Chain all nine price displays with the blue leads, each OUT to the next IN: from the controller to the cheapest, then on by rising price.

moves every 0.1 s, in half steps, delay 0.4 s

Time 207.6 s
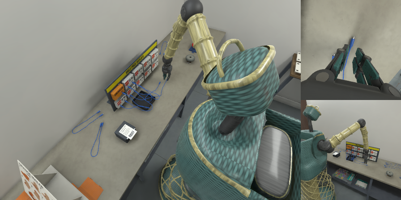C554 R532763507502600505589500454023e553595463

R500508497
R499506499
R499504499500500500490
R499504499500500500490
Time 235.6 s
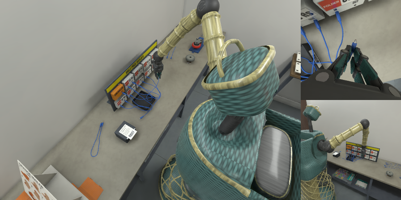C554 R510747499498600504590500543011e578593468

R462468523e491510505
R463492525500496500500e474514510
R472506520e474514510
R482508510e483510505
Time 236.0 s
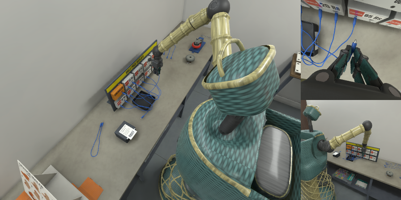C554 R507736500496600503560500580011e592596471

R491504502e491506502
R496498498e496502501
Re499500501
hold
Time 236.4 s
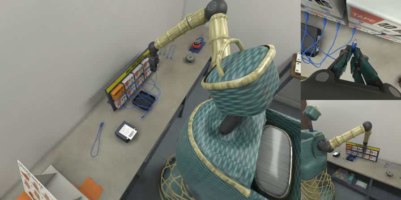C554 R500733505496600502555500584011e589599472

hold
hold
hold
R488502505
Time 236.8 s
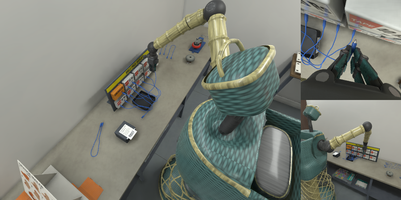C554 R499733506496600502555500584011e588599472

R477506510
R474506513
R477502513
R485498510
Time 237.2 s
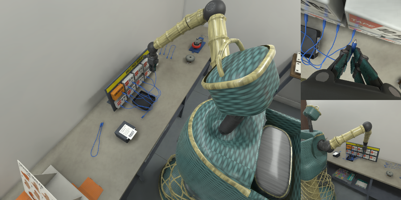C554 R499734506496600502555500584011e588600472

R488498505
R487498503
R486498505
R484498509e493510504
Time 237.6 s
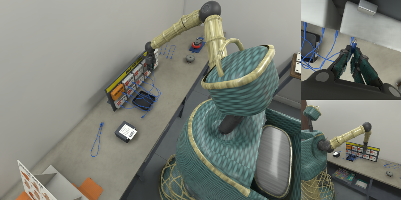C554 R494735509496600502555500584011e583601473

R478500514e488512505
R479500513e489508502
R481498512e490504501
R484498509
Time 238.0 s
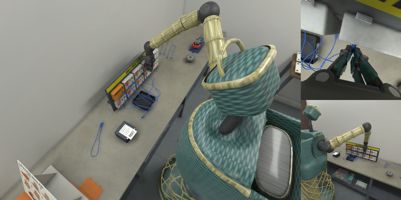C554 R492734510497600502555500583011e581602474

hold
hold
R493498504
R497498500503500503515
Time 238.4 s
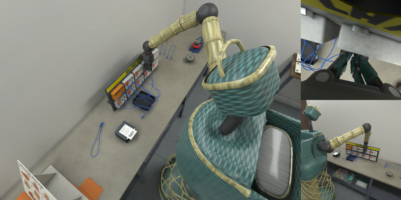C554 R490735511497600501555500584011e579604474

R497498500
hold
R504498499
hold
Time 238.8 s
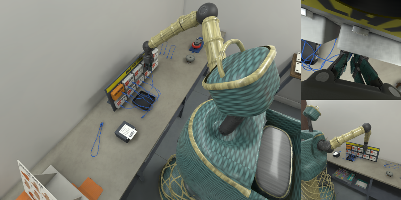C554 R490735511497600502555500584011e579604474

hold
hold
hold
hold
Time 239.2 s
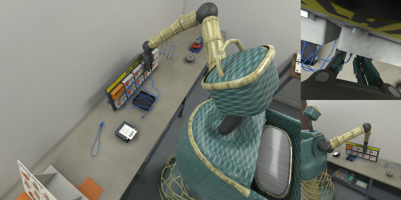C554 R490735512496600502555500584026e579603474

hold
R499500499
R495498497
hold
hold
